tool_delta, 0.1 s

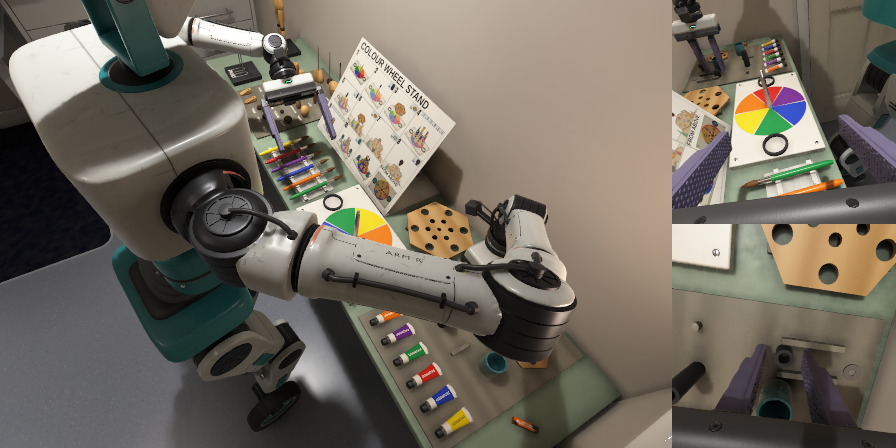R 333 749 371, 0 100 0, 89 0 46, 42. L -60 622 699, 34 47 -81, -92 0 -39, 128. Base. Camera 787, 2 82 58, 100 -2 0

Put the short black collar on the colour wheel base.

R500501505500499500468 L500500500 B500500500
